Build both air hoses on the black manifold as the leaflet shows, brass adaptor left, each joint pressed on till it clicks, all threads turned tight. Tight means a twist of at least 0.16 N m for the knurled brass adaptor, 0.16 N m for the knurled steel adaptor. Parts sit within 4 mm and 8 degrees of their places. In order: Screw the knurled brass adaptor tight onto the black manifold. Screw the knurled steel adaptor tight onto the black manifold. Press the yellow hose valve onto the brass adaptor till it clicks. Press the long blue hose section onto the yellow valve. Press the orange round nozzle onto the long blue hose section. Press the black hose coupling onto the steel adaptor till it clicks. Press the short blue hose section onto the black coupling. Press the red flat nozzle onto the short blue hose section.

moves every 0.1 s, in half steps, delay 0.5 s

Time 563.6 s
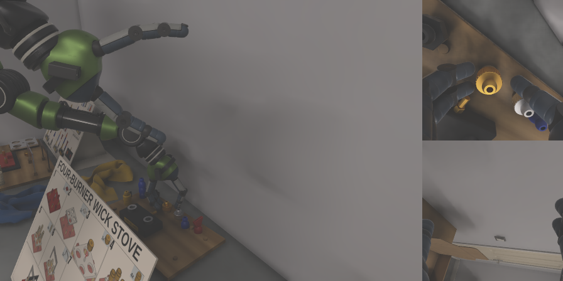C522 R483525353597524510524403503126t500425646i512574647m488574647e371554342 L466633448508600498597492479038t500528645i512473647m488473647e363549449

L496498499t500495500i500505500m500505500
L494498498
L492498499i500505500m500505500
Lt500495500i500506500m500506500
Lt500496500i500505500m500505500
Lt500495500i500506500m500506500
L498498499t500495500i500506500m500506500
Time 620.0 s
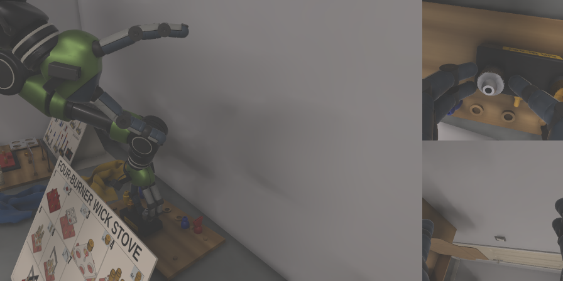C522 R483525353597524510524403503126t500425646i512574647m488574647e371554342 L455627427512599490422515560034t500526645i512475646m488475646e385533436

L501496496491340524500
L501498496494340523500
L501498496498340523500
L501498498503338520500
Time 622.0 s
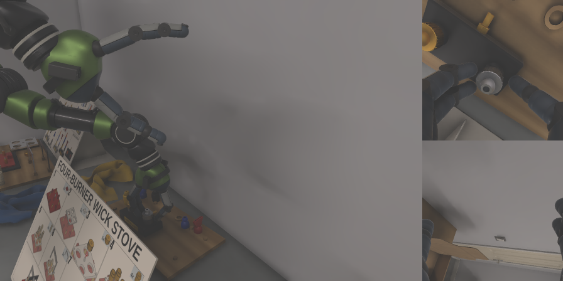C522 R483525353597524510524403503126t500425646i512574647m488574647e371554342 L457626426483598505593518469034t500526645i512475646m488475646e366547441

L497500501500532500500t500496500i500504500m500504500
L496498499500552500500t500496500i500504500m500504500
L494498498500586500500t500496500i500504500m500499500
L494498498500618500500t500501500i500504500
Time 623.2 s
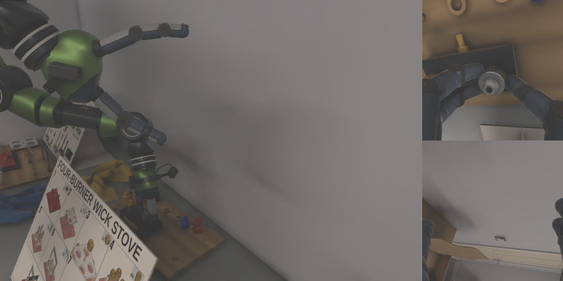C522 R483525353597524510524403503126t500425646i512574647m488574647e371554342 L456627426494598518534519408021t500521645i512482646m488482646e369545442

L491498507499658504500
L491498507501658503500
L493498508501658503500
L493496508501658503500
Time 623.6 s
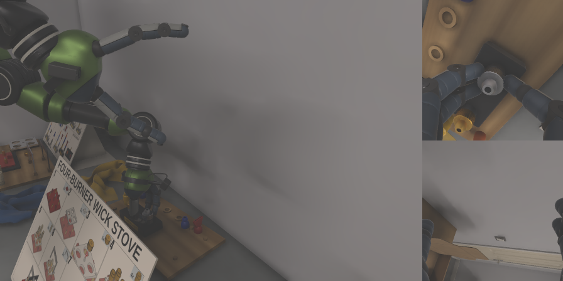C522 R483525353597524510524403503126t500425646i512574647m488574647e371554342 L455627426509598517455519413020t500519645i512483646m488482646e376541441

L495496509501658503500
L497498509501658503500
L498498510501658503500
L501498509502658501500
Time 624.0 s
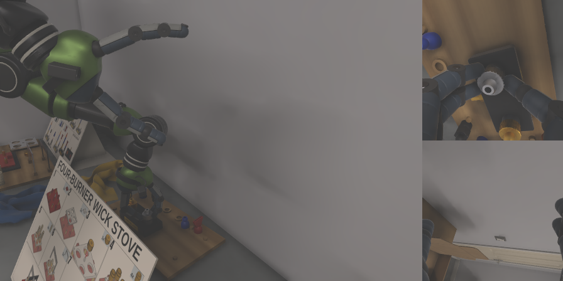C522 R483525353597524510524403503126t500425646i512574647m488574647e371554342 L455627426518598505405519475020t500519645i512483646m488482646e382536439

L502496507504658501500m500509497
L502496505504658501500
L502498505503658499500
L505498504503658499500
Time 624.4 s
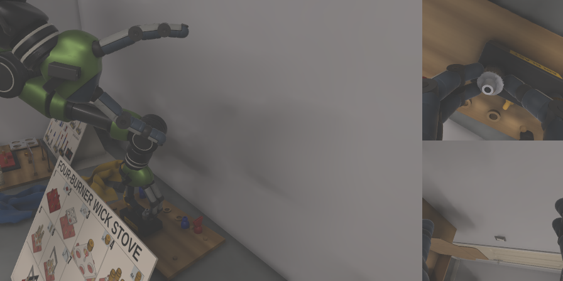C522 R483525353597524510524403503126t500425646i512574647m488574647e371554342 L455627427516598490418519554020t500519645i512482646m488482646e382535437

L504498501503658499500
L504498501503652499500
L504498501503612499500
L501496503501566498500
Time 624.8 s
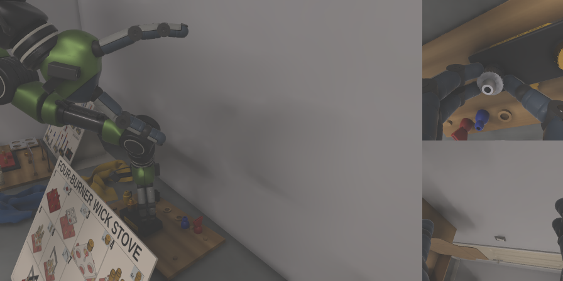C522 R483525353597524510524403503126t500425646i512574647m488574647e371554342 L456627427503598482484518597020t500519645i512482646m488482646e377539436

hold
L499496504499510497500
hold
hold
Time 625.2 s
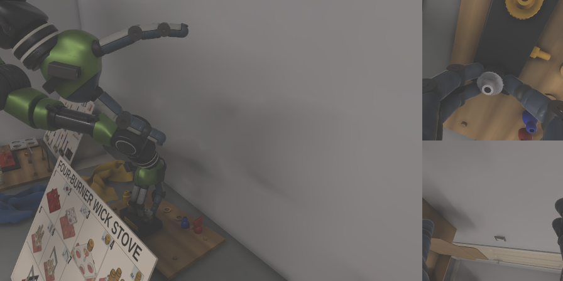C522 R483525353597524510524403503126t500425646i512574647m488574647e371554342 L456627427488598486560518578020t500519645i512482646m488482646e371544437

hold
L497498501500500500500
hold
hold
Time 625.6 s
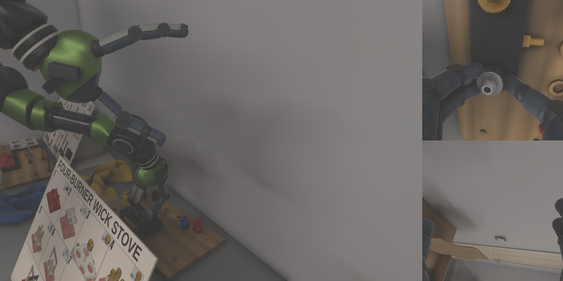C522 R483525353597524510524403503126t500425646i512574647m488574647e371554342 L456627427487599489575517564020t500518645i512482646m488482646e368545438

hold
L497498501500500500500
hold
Lt500492497m500510496
hold
Lm500510497
L497498503499496497500t500496499i500504499m500505499
L497496503498492493500t500499500i500499500m500500501
L496496505497482490500t500502500i500498500m500498500
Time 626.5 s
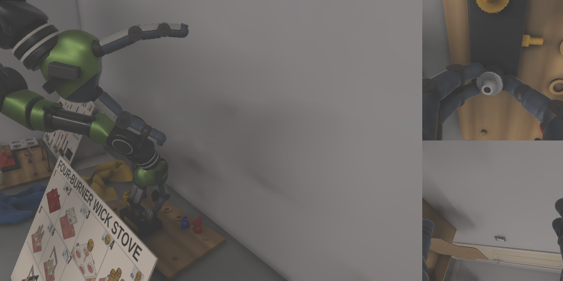C522 R483525353597524510524403503126t500425646i512574647m488574647e371554342 L456627427487599490576516563020t500518645i512482646m488482646e368546438

L494498504500468489500t500503500i500497500m500497500
L494498504501438492500t500504500i500497500m500497500
L493498502504402495500t500504500i500497500m500497500
L493498502504370499500m500498499
L494498500506352502500t500502500
L493498502503344503500t500502500i500499500m500499500
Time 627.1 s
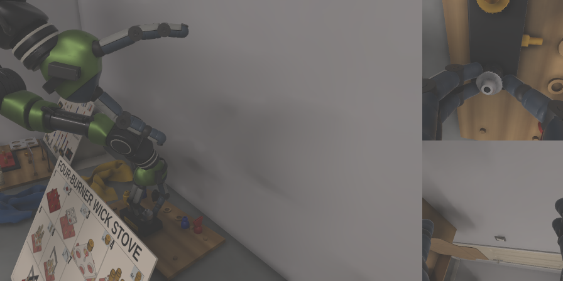C522 R483525353597524510524403503126t500425646i512574647m488574647e371554342 L456627427490599489574515565022t500519645i512480646m488480647e366547438

L493498502501340504500i500499500
L491496501497340503500i500499500
L489496500492340504500t500501500i500499500
L489496500489340502500
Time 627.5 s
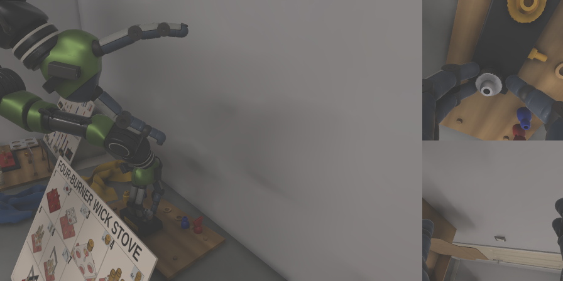C522 R483525353597524510524403503126t500425646i512574647m488574647e371554342 L456627428498599487542513590030t500523645i512477646m488476646e368545437

L489496500484340503500i500499500
L491496501483342505500
L492496499482342508500
L494496498483342513500
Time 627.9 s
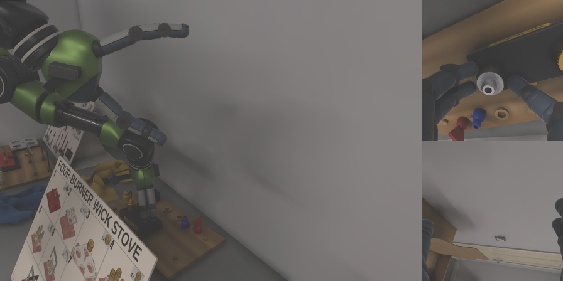C522 R483525353597524510524403503126t500425646i512574647m488574647e371554342 L456627427507599489461513591033t500525645i512476646m488475646e380537434

L497496497482342519500
L499496496484340522500
L501496496487340523500
L501496496492340523500
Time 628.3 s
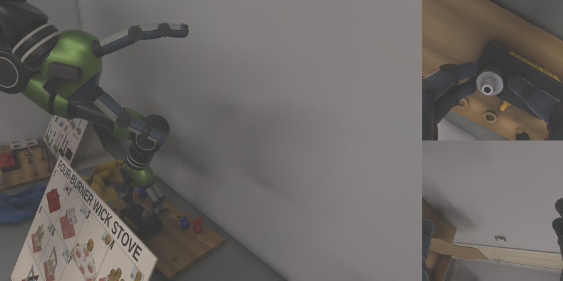C522 R483525353597524510524403503126t500425646i512574647m488574647e371554342 L455627427515598492407517531034t500526645i512475646m488475646e385533438

L501496496496340522500
L501496496499340521500
L501498498504340518500
L503498499509340516500
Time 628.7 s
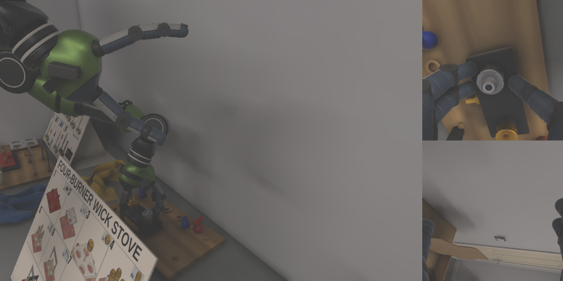C522 R483525353597524510524403503126t500425646i512574647m488574647e371554342 L455627427513599496414509451034t500526645i512475646m488475646e384534443

L503498499514340514500
L505498498517342511500
L503498497521350508500
L505498498520370503500
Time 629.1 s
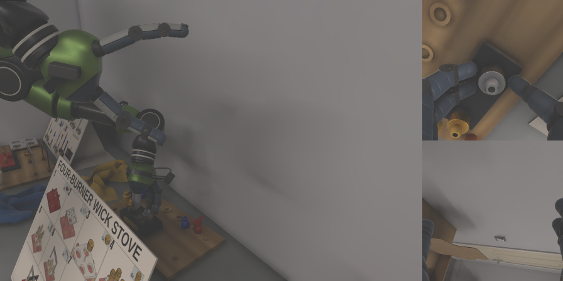C522 R483525353597524510524403503126t500425646i512574647m488574647e371554342 L456627427502600501479502402034t500526645i512475646m488475646e377540446

L505496498515412501500
hold
hold
L500498500503494499500
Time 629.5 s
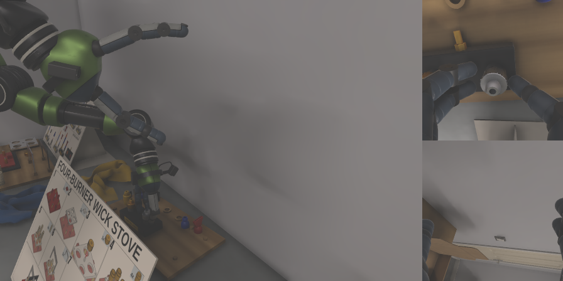C522 R483525353597524510524403503126t500425646i512574647m488574647e371554342 L456627427489599505559510420034t500526645i512475646m488475646e368546444

hold
hold
hold
Lt500496500i500505500m500505500
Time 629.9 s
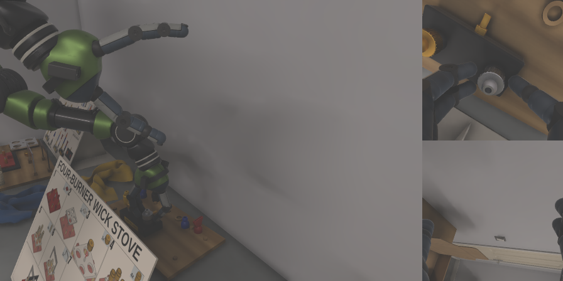C522 R483525353597524510524403503126t500425646i512574647m488574647e371554342 L456627426484598506592517464034t500526645i512475646m488475646e366547441

L496498501500502500500
L496498501500506500500t500496500
L496500501500514500500t500496500i500505500m500505500
L496500499500530500500t500496500i500505500m500505500
